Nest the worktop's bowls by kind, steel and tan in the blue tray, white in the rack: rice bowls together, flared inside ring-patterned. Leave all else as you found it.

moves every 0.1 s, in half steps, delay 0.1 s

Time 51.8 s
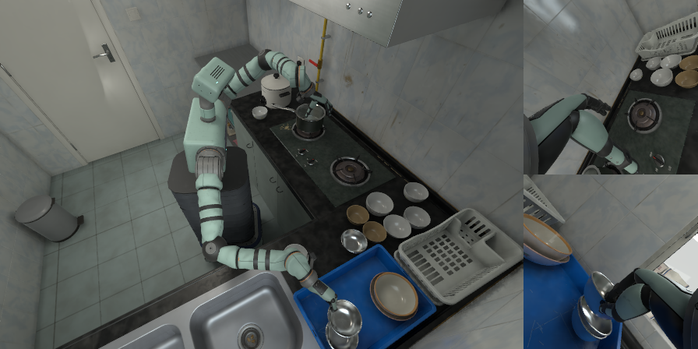C550 R549733296533587464558451435000t513532604i518540605m502541604e448707343 L553663474501600501400501495081t513510603i518411604m503410605e499631540

R494496466500506500500
R495498485500504500500
hold
hold
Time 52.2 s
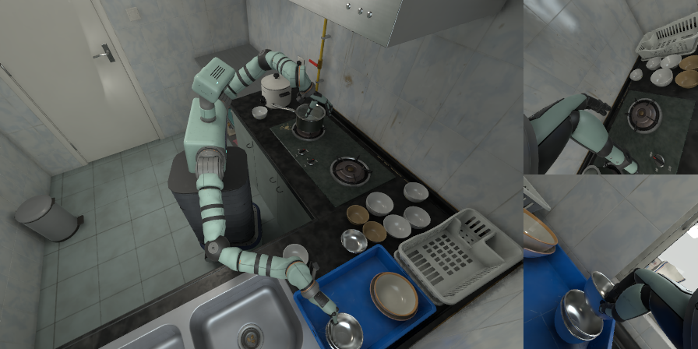C550 R548733291532587463556452433000t513532604i518540605m502541604e449707343 L553663474501600501400501495081t513510603i518411604m503410605e499631540

hold
R501508504t502524489i498483491
R502522506
R501532504502498499500
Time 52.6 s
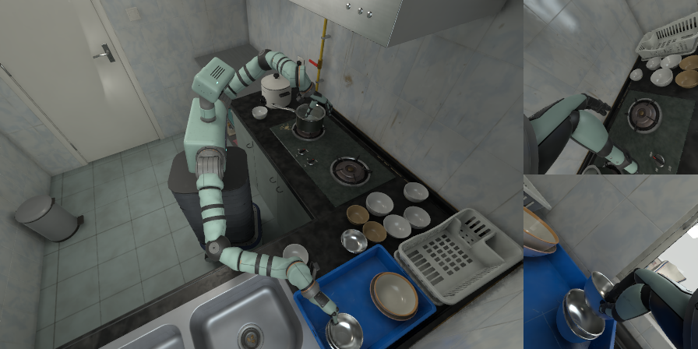C550 R549736292531587463556451433000t513532604i517540605m502541604e450708344 L553663474501600501400501495081t513510603i518411604m503410605e499631540

R501540504
R499536503502500499500
R499528503
R499518503
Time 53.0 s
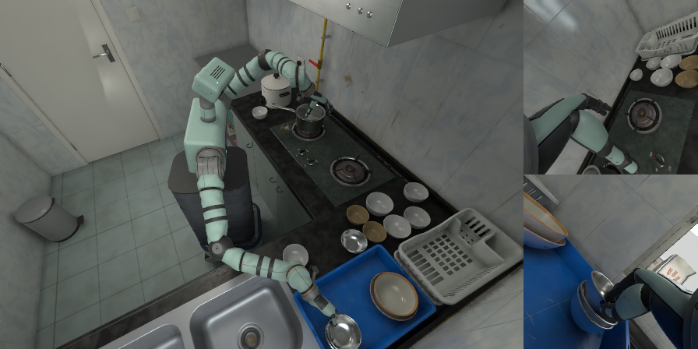C550 R549745292532588465557453433000t513532604i517540605m502541604e451713346 L553663474501600501400501495081t513510603i518411604m503410605e499631540

R497508503
hold
hold
hold
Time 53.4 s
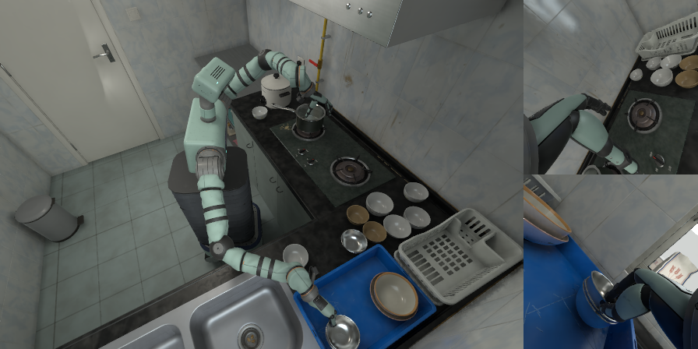C550 R549747292532588465557453433000t513532604i517540605m502541604e451713347 L553663474501600501400501495081t513510603i518411604m503410605e499631540

R498496501t501513495i499491496m502495497
R498498501t500501500i500499500m500499500
Rt500499500i500501500m500501500
Rt500499500i500501500m499502500
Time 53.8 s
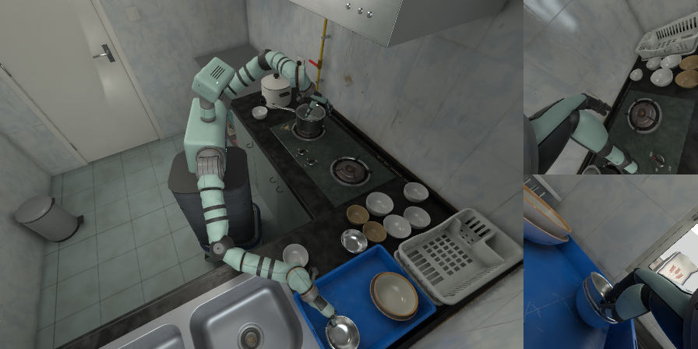C550 R549747292532588465557453433000t513531605i518542605m502542605e451714347 L553663474501600501400501495081t513510603i518411604m503410605e499631540

R499494503t500498500i500501500m499502500
Rt500498500i500502500m499503500
Rt500492500i500514501m500511500
R497494503t500485499i500517500m501515500
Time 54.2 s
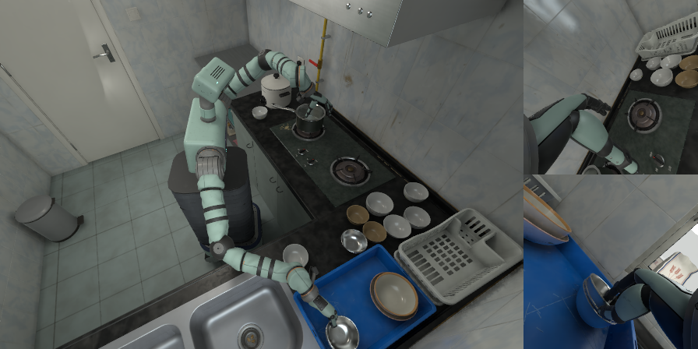C550 R550747292532588465557453433007t513527605i518546606m501546605e452714347 L553663474501600501400501495081t513510603i518411604m503410605e499631540

R496486506t500489499m501513500
R497480510t500496500m502508501
R500472523500498500500t500501500
R502466540m501501500e494492496
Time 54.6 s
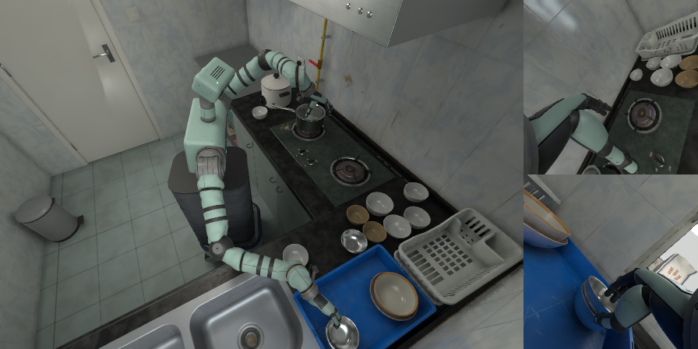C550 R550743294532588465557452433029t513518604i518560605m503559606e450713346 L553663474501600501400501495081t513510603i518411604m503410605e499631540

R510466562500494500500
R516468581500488500500
R519476593500484500500
R523484600500482500500
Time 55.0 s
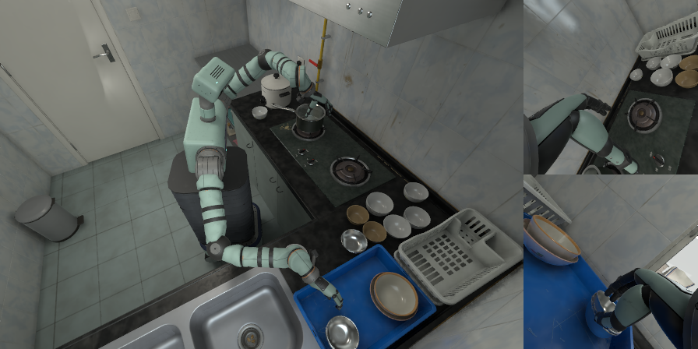C550 R553737311535588467562452438029t513519604i518560605m503559605e449714347 L553663474501600501400501495081t513510603i518411604m503410605e499631540

R523488600500480500500e511510507
R524492602500478500500e513506506
R526494601500476500500
R526496601500474500500
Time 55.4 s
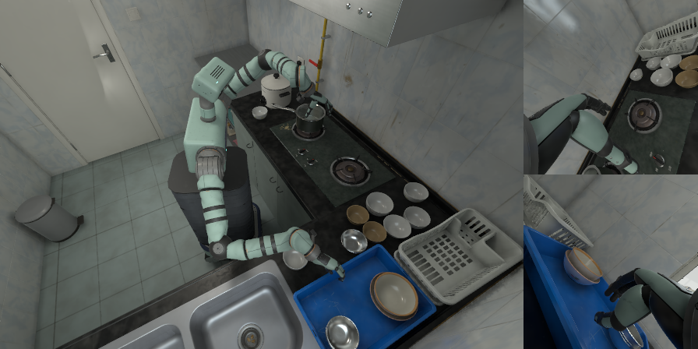C550 R559736333539588472571452449029t513519604i518560605m503559605e451716348 L553663474501600501400501495081t513510603i518411604m503410605e499631540

R526500601500474500500
R526502601499476498500
R528504601499478498500e532516518
R530508600500478500500
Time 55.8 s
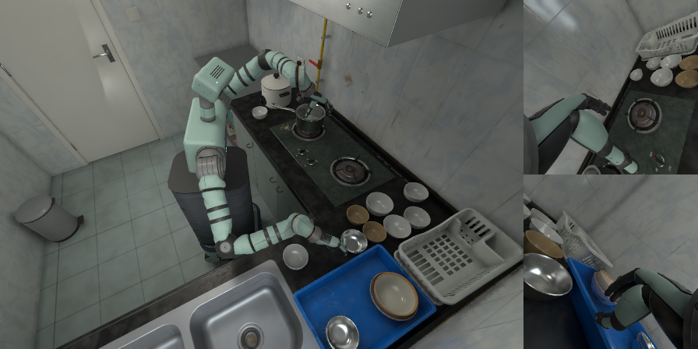C550 R566737355544587479579451463029t513519604i518560605m503559605e457720352 L553663474501600501400501495081t513510603i518411604m503410605e499631540

R528516590500482500500
R526522578500486500500
R518524551500490500500
R511520524500494500500
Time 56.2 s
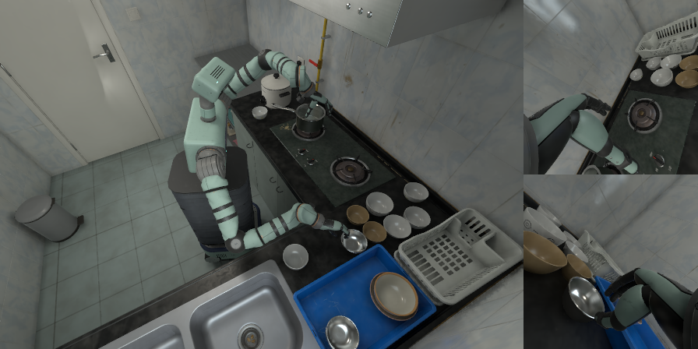C550 R572743371546587483583451472029t513519604i518560605m503559605e464725358 L553663474501600501400501495081t513510603i518411604m503410605e499631540

R505510509
R499502503
hold
hold
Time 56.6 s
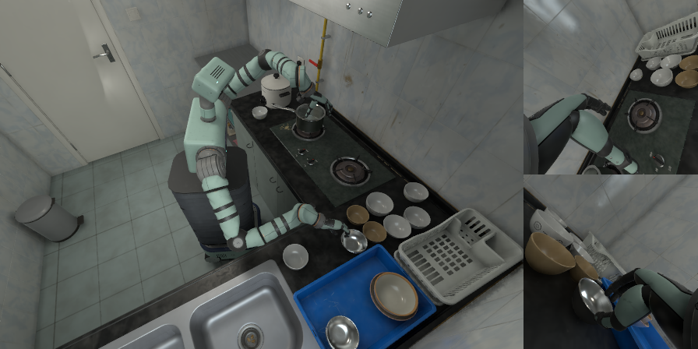C550 R573745372546587484583451472029t513519604i518560605m503559605e464726359 L553663474501600501400501495081t513510603i518411604m503410605e499631540

R502514499t500502500i500497500m500497500
R506532498502498499500t500504500i500495500m500495500
R506534498i500495500
R506526498t500504500i500495500m500495500
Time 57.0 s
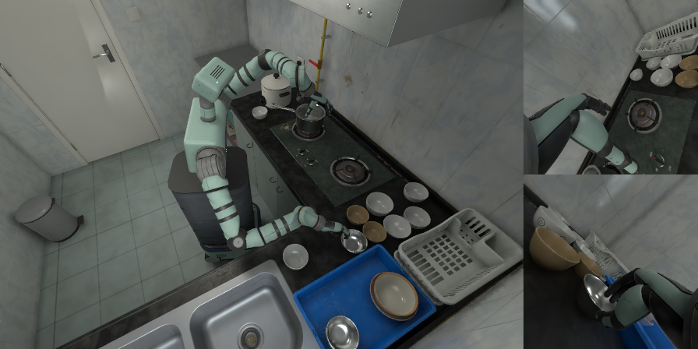C550 R575751372546587485583452473021t513522604i518556605m503555605e464727360 L553663474501600501400501495081t513510603i518411604m503410605e499631540

R502518499t500503500i500495500m500495500
R501510502t500503500i500495500m500495500
R499502503t500503500i500494500m500495500
Rt500504500i500494500m500495500
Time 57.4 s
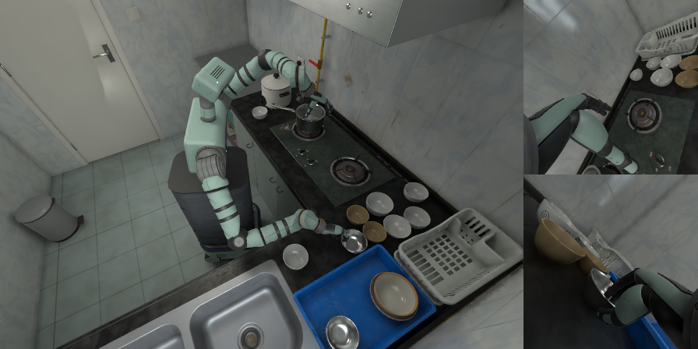C550 R575754372546587485583451473012t513525604i518550606m503550605e464729362 L553663474501600501400501495081t513510603i518411604m503410605e499631540

R498496501t500504500i500494500m500495500
Rt500504500i500494500m500495500
Rt500504501m500495500
Rt500504500
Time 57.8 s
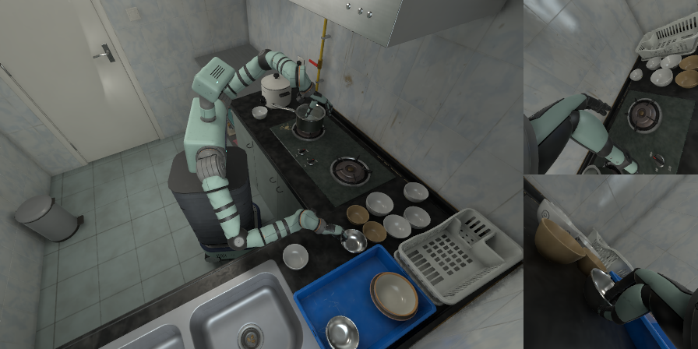C550 R575754371546587485583451473002t513530605i518543606m503544606e464729362 L553663474501600501400501495081t513510603i518411604m503410605e499631540

Rt500505500
Rt500505499i500496499m501498499
Rt501514495i499489496m501495497
Rt502522489i498483492m501491495
